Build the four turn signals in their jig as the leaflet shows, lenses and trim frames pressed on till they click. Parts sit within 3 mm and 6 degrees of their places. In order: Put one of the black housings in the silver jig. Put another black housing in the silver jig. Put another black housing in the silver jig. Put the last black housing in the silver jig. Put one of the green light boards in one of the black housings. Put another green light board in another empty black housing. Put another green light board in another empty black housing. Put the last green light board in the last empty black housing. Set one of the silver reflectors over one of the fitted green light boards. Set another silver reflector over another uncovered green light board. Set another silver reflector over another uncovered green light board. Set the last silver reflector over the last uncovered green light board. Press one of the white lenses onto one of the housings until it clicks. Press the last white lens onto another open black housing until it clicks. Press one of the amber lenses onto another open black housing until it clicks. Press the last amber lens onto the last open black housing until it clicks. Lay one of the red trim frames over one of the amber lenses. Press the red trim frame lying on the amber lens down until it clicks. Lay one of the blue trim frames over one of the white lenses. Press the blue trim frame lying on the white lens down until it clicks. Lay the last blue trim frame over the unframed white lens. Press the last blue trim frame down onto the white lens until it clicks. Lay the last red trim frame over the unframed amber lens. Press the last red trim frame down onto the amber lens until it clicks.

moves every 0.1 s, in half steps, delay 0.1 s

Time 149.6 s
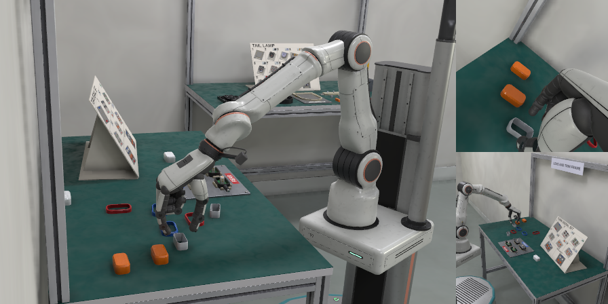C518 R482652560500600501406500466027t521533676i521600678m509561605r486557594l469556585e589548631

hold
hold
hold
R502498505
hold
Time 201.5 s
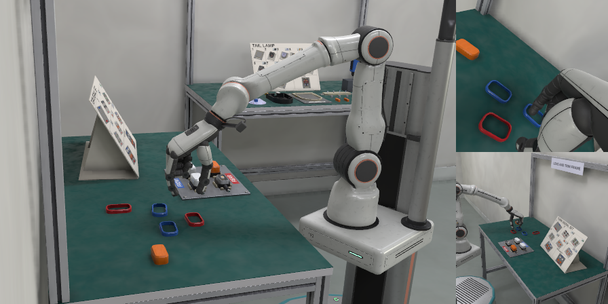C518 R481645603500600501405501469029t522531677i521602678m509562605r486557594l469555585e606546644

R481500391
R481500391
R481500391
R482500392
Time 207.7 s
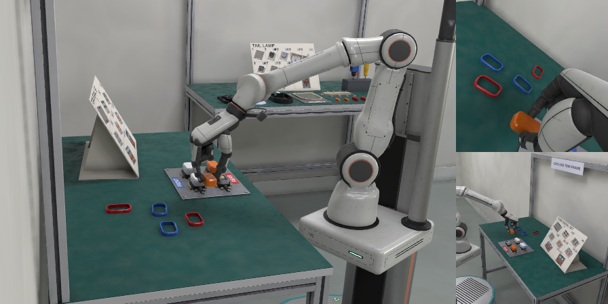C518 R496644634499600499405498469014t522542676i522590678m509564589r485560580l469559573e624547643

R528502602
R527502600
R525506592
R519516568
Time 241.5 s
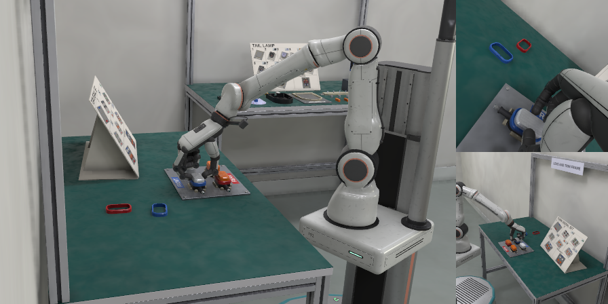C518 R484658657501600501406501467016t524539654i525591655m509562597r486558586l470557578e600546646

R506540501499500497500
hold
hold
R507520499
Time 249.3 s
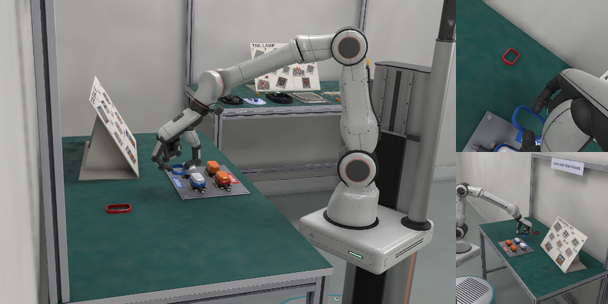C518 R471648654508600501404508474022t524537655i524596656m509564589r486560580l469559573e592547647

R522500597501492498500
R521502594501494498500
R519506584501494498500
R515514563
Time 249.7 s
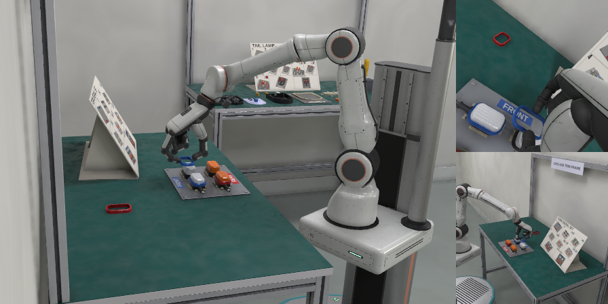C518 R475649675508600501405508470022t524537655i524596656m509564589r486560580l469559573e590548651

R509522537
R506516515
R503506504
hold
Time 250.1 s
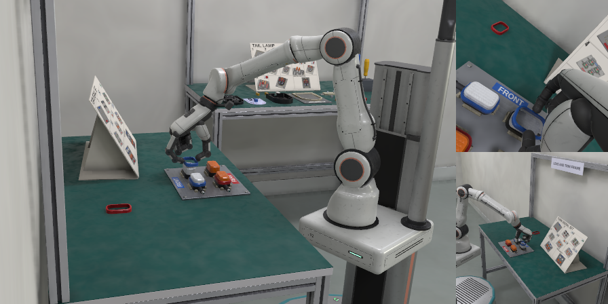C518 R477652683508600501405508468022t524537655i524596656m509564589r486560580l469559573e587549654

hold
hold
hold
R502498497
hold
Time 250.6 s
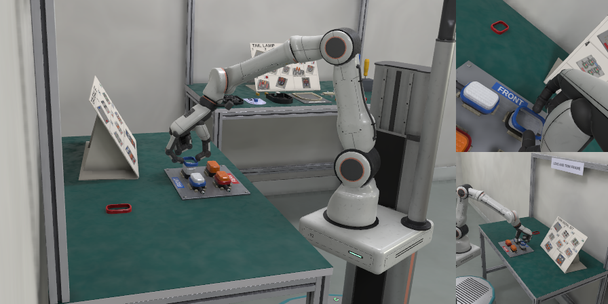C518 R477652683508600501405508469022t524537655i524596656m509564589r486560580l469559573e587549654

hold
hold
R498504499
R497510498499500497500
R497518498
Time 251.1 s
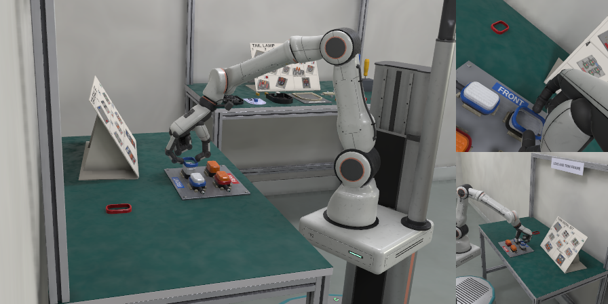C518 R477653682509600501405509469022t524537655i524596656m509564589r486560580l469559573e587549654

R500524500
R503524499
R503518499
R501508498
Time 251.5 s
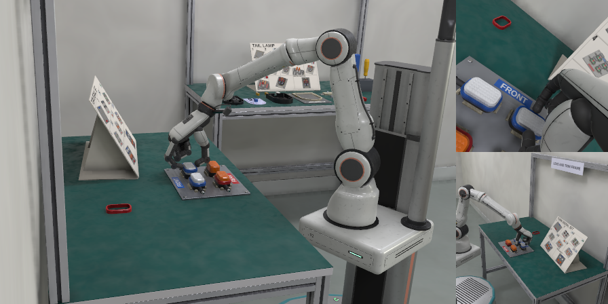C518 R476658682510599501406510468022t524537655i524596656m509564589r486560580l469559573e584549655

hold
hold
Rt500505499i501496499r500501499
Rt500502500i500499500
Rt500499500i500501500r500499500
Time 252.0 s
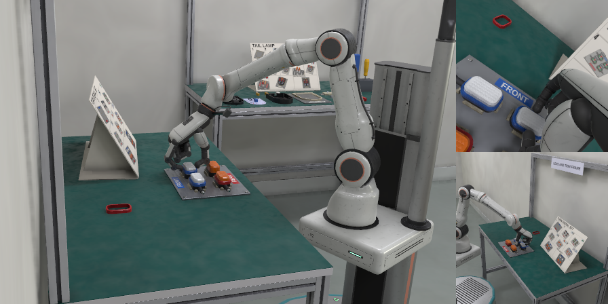C518 R476659682510600501406510468022t524537655i524596656m509564589r486560579l469559572e584549656

Rt500498500r500499500
Rt500497500i500502500
Rt500497500i500503500
Rm500499503r500499502l500499502
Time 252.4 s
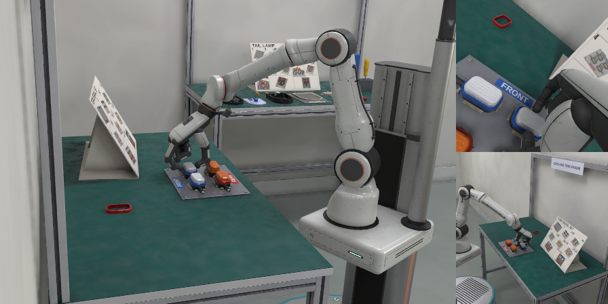C518 R476659682510600501406510468025t524535655i524598656m509564589r486559580l469559572e584549656

Rm500499508r500499506l500498505
Rt500499500m500499508r500499504l500498504
Rm500500509r500499508l501498507
R500498500499500502500m500499508
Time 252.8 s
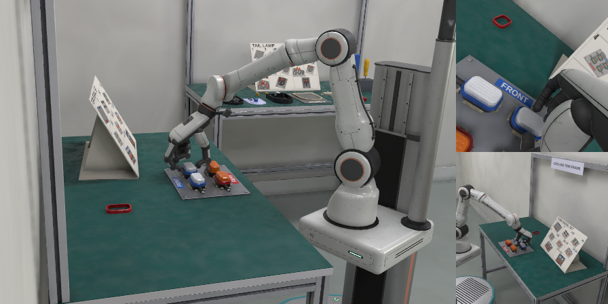C518 R476659682510600501406510468027t524533655i524600656m509563597r486558585l469557577e584549656

R503494499500500509500r499499506l501499506
R504490500500500516500m499500503l500500503
Rr500500503
R501496498500500504500m500500501l501500501
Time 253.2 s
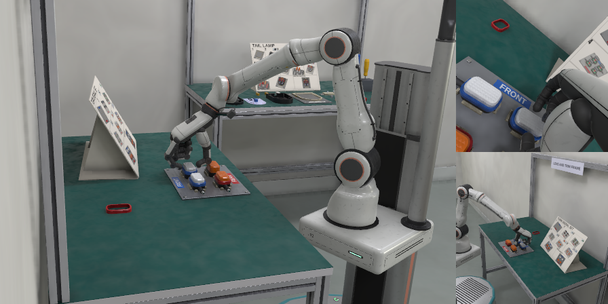C518 R476657682502600501405503468027t524533655i524600656m509562605r486557592l469556584e587549655

hold
hold
Rt500505500i500497500
Rt500507500i500495500
Ri500495500
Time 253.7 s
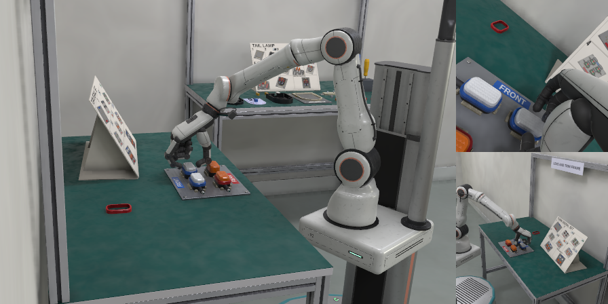C518 R476657682502600501405502468025t524534655i524599656m509562605r486557594l470556585e588548654

Ri500495500
Ri501495500
Rt501502500i501495500
Rt501502500i500500499
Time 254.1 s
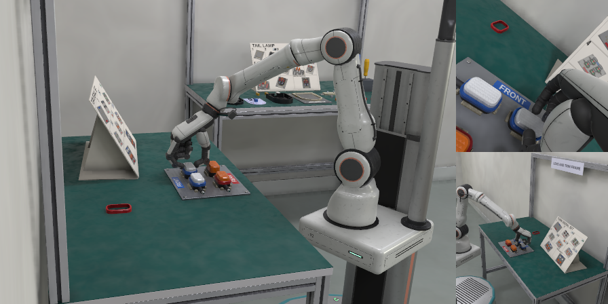C518 R476657682502600501405502468017t524540655i524593657m509562605r486557594l470556585e588548654

Rt500499499i500499499
Rt500501499i500497499m500500499r500500498l500500499
Rt500502499i500495499m500500496r500500496l500500496
Rm500500495r500500496
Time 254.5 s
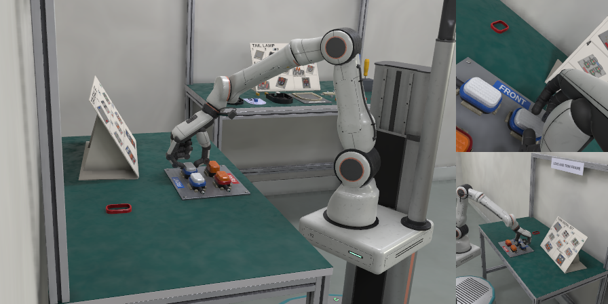C518 R476657682502600501405502468016t524540654i524592656m509562604r486557593l470556584e588548654

Ri501495499m500500495r500500496l501501496
R503502499m500500496r500501496l501501497
R503510499m500500496l500501497
R503522499t500503499r499501498
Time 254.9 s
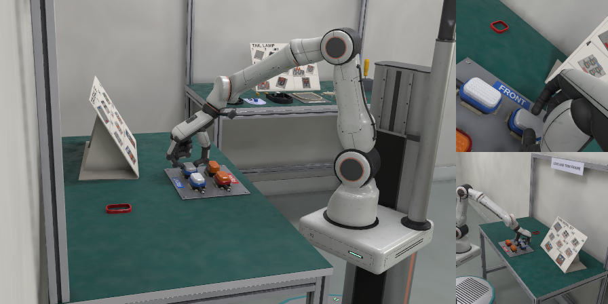C518 R476657682501600501405502468015t524540654i525591656m509562598r486558587l470557579e588548654

R504534500i500496499r499501498
R505542498
R507542499
R507540499
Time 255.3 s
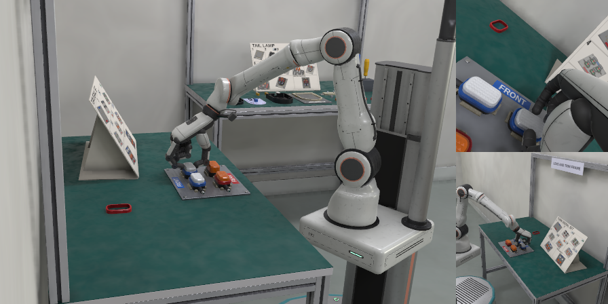C518 R475659682500600501405500469017t524538652i525592654m509562596r486558585l469557577e587548655

hold
hold
R507520499
R507506499
R505500498
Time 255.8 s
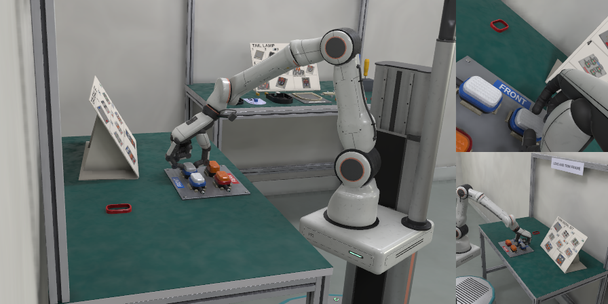C518 R476658682501600501405501468017t524539653i524593655m509562596r486558585l469557577e587549655

R504498500
R503498499
R503500499i501494498
hold
hold
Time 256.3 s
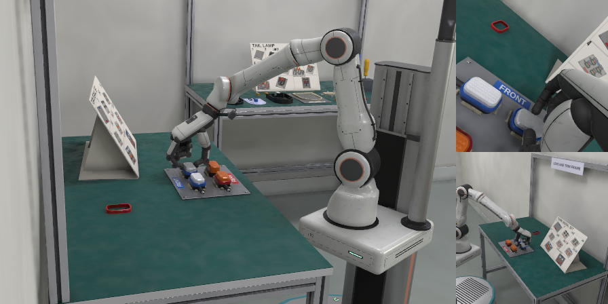C518 R476658682501600501405502468016t524540654i524593657m509562596r486558585l469557577e587549654

hold
hold
hold
R501498498
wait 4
Rt500502499i500498499
R503498499t501500500i500499500
R503496499t500499500i500501500
R500494500t500498500i500502500
R500494500t499497500i499503500
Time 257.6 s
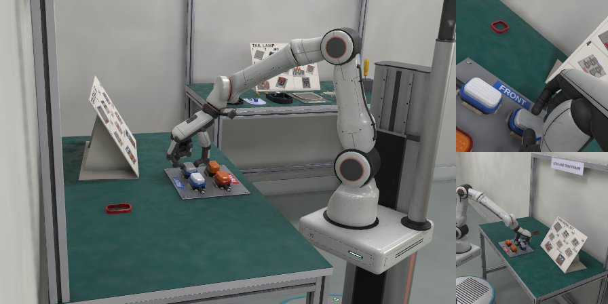C518 R476657682502600501405502468016t524540654i524592657m509562596r486558585l469557577e588548654

R501490498t499494500i499507500m500500503r500500503l500500502
R496478491500504500500t499494500i499508500m500500506r500500504l501498504
R490466481500510500500t500495500m500500507r500501505l501498504
R479474463502522501500i500502500m500500505r500500503l501499504
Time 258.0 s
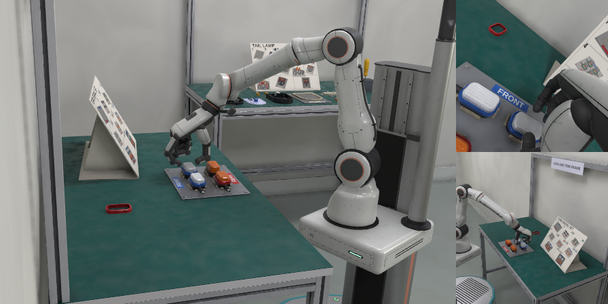C518 R475654681502600500404502471027t523533654i523600657m509562601r486558589l470556580e589548654

R471488449501532498500m500500503r500500503
R469498444501534498500l500500502
R469498444503532499500m500500501r500499502
R475498454502526501500
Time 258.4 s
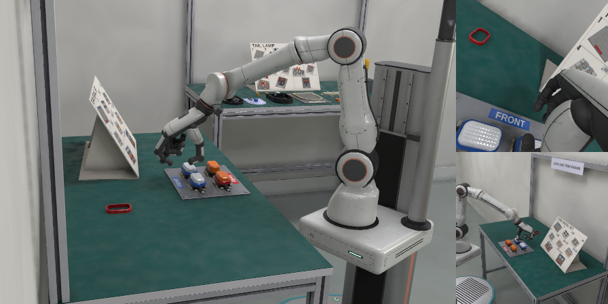C518 R469651670503600500400503493029t523532654i523601657m509562605r486558592l469555584e591547650

R479498463499522502500r500499501
R483498470499520502500
R484498471502518501500
R482500462501522498500
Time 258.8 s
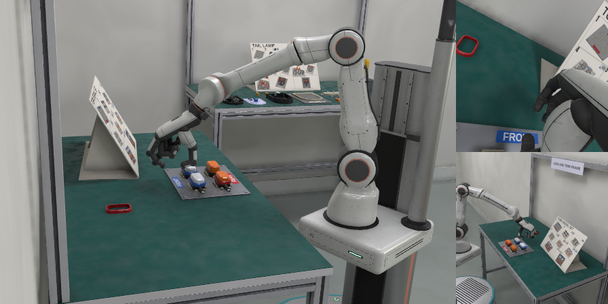C518 R465651663503600500401503510029t523532654i523601657m509562605r486557593l469555584e590547648

R475500454501526498500
R470500447500532500500
R468498443500534500500
R466498442500536500500
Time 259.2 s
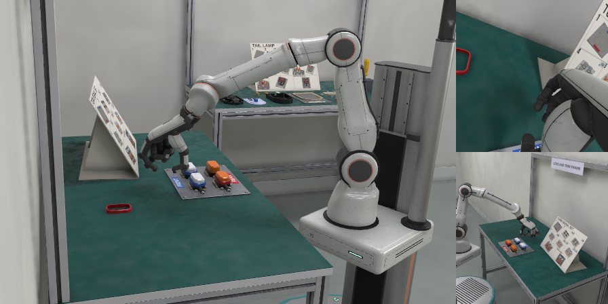C518 R459651652504600499405504531029t523532654i523601657m509562605r486557593l469555584e586548645

R466498442500536500500
R468498443500536500500
R468498443500536500500
R468500443500534500500
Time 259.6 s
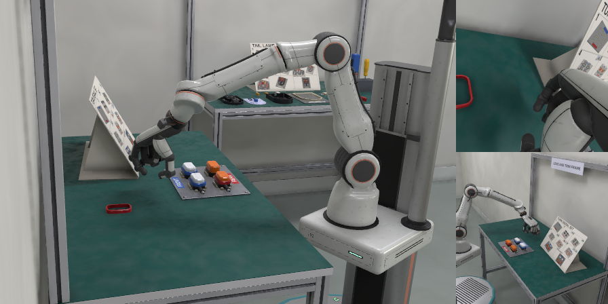C518 R452651640504600497417505555029t523532654i523601657m509562605r486557593l469555584e577551641

R466500442500534500500
R467500440498536499500
R468500443498536499500
R468500443499534497500
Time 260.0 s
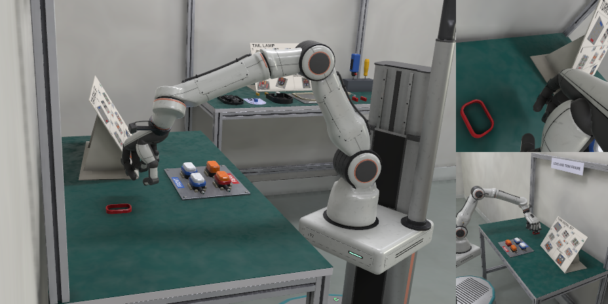C518 R444651627504600495435506576029t523532654i523601657m509562605r486557593l469555584e565557634

R468500443499534497500
R469506444500534500500
R470514447500534500500
R475526454498530499500
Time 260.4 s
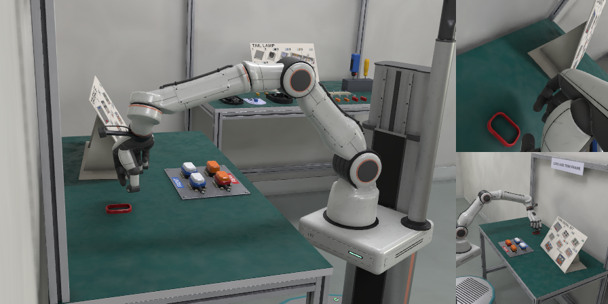C518 R437652614503600494458507590029t523532654i523601657m509562605r486557593l469555584e552568625

R484538471498520499500
R493534487497512501500
R499514497
hold
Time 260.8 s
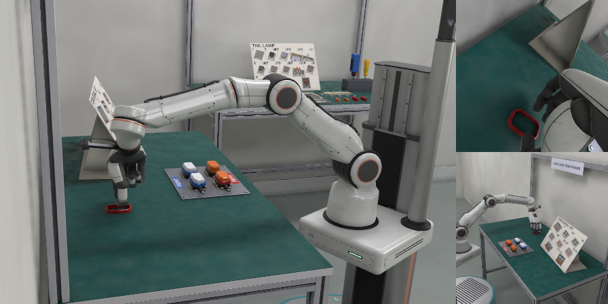C518 R434659608502600493472508596029t523532654i523601657m509562605r486557593l469555584e542578620

hold
R502498501
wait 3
R503498504
hold
R502498501
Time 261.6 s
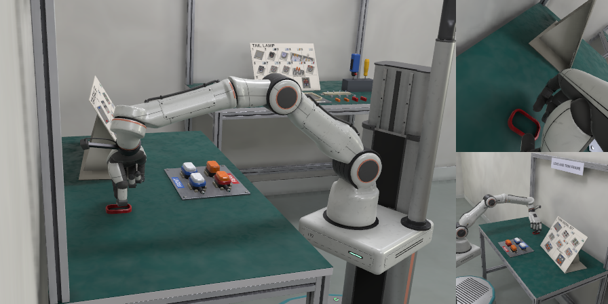C518 R434659608502600492471508595029t523532654i523601657m509562605r486557593l469555584e543578620

hold
R503500499
R504508500500504500500
R505518498500506500500
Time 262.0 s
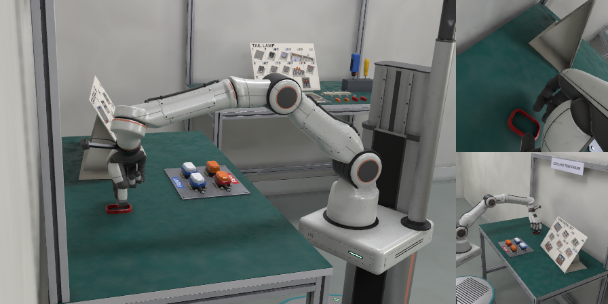C518 R434659608502600492471508595029t523532654i523601657m509562605r486557593l469555584e543578620

R503526499
R503526499
R502516501
R502504501
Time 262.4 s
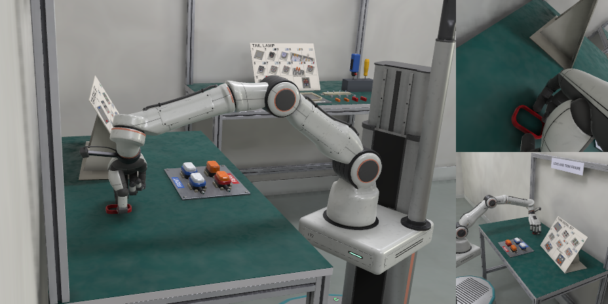C518 R434665608502600492474508596029t523532654i523601656m509562605r486557593l469555584e541580619

hold
hold
Rt501508500i500495500
R503500499500500500500
hold
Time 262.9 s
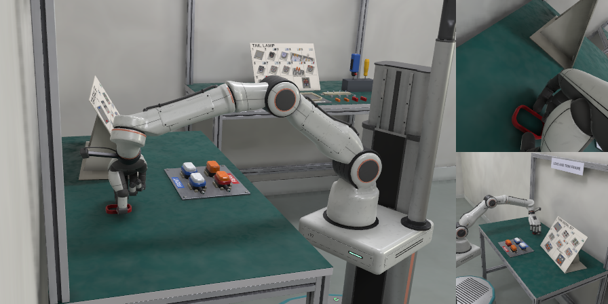C518 R434665608502600492474508596023t524536654i524598656m509562605r486557593l469555584e541580619

Rt500498500i500500501
Rt500500499i501497499m500500499r500500499
R502500501t500503499i501495499m500500496r500500496l501501497
Rt500504499m500500495l501501496
Rt500505499i500495499m500500495r500500496l501501496
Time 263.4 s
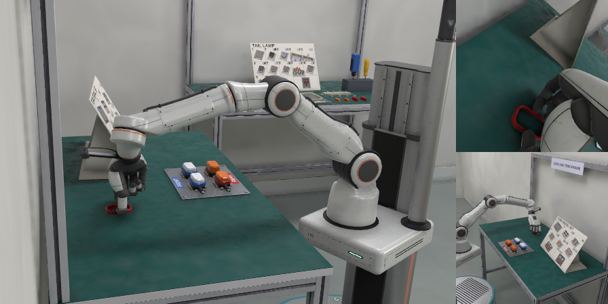C518 R434665608502600492474508596021t524537654i524596656m509562603r486557592l470555583e541580619

R502488501t501506499i501495499m500500495r500500496l501501496
R503468502500498500500m500500496r500501496
R509446512500488500500t501507498i501494498m500500496r500501496l501501497
R522434526500474500500m500500496r500501496l500501497
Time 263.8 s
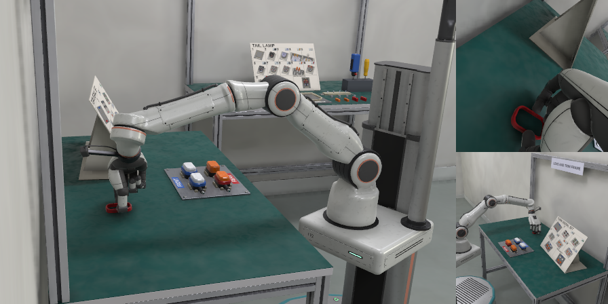C518 R434663608502600492473508596021t524537655i524596656m509562597r486557586l470557578e542579620

R534438542500466500500m500500496r500501496l500501497
R543452554500464500500m500501496r499501496l500501497
R550470562500462500500
R554482564500462500500m500502498r499502498l500501498
